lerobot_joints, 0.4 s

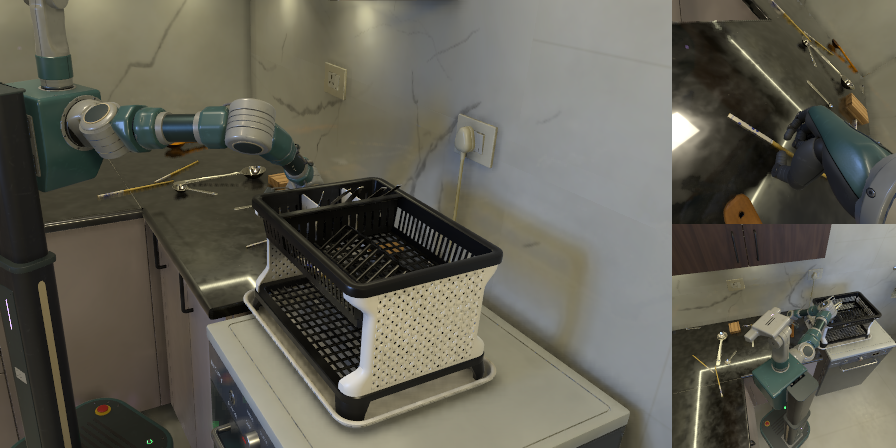R joints -58 110 22 95 148 -44 -95, 440 -337 17, 0 0 -100, 26 97 0, 9, tips 18 30 106, 18 64 108, 6 44 74, -10 40 66, -21 39 60. Torso joints 716. Base. Camera -766 -1356 761, 75 52 -41, 58 -81 4
{"j1.pos": -57.7, "j2.pos": 109.5, "j3.pos": 21.9, "j4.pos": 94.6, "j5.pos": 148.5, "j6.pos": -43.6, "j7.pos": -94.5, "grip.pos": 10, "thumb_x.pos": 17.9, "thumb_y.pos": 29.7, "thumb_z.pos": 106.0, "index_x.pos": 17.7, "index_y.pos": 64.2, "index_z.pos": 107.7, "middle_x.pos": 6.2, "middle_y.pos": 43.9, "middle_z.pos": 74.1, "ring_x.pos": -9.9, "ring_y.pos": 40.4, "ring_z.pos": 65.9, "little_x.pos": -21.0, "little_y.pos": 39.5, "little_z.pos": 59.7, "t1.pos": 716.3, "forward.pos": 0.0, "left.pos": 0.0, "turn_left.pos": 0.0}

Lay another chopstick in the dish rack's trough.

{"j1.pos": -57.2, "j2.pos": 109.2, "j3.pos": 21.6, "j4.pos": 94.9, "j5.pos": 148.0, "j6.pos": -43.7, "j7.pos": -94.3, "grip.pos": 10, "thumb_x.pos": 17.8, "thumb_y.pos": 29.6, "thumb_z.pos": 106.0, "index_x.pos": 17.2, "index_y.pos": 63.5, "index_z.pos": 107.6, "middle_x.pos": 6.1, "middle_y.pos": 44.0, "middle_z.pos": 73.7, "ring_x.pos": -9.9, "ring_y.pos": 40.5, "ring_z.pos": 65.2, "little_x.pos": -21.6, "little_y.pos": 39.5, "little_z.pos": 59.0, "t1.pos": 716.3, "forward.pos": -0.1, "left.pos": 0.0, "turn_left.pos": 0.0}
